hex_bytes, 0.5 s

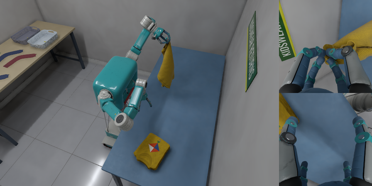R -23 1113 876, 0 100 0, 37 0 93, 126, tips 0 -73 123, 72 0 123, 0 72 123, -72 0 123. L 185 773 1187, 75 58 -31, -65 58 -49, 5, tips 0 10 119, 6 0 118, 0 -8 118, -8 0 119. Base. Camera 1383, -3 75 66, 100 4 0

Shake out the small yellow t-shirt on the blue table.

80080080080080080000080080080080080080080080080080080080082C7E57DA81780D808FFF800800800800800800800800800800800800800800800
